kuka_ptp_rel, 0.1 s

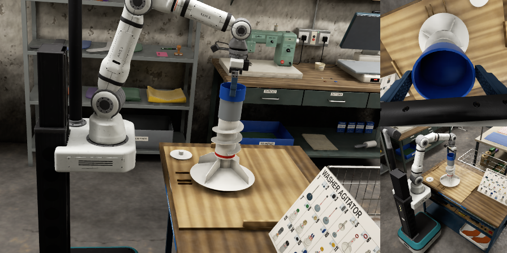R joints 12 10 96 0 74 2, 519 -102 402, -1 0 -100, 25 97 0, 105. Torso joints 513. Base. Camera 88 -1752 917, 16 91 -37, 99 -13 9

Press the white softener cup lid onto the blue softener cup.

PTP_REL {A1 0.00, A2 -0.20, A3 -1.37, A4 0.00, A5 1.58, A6 0.00}
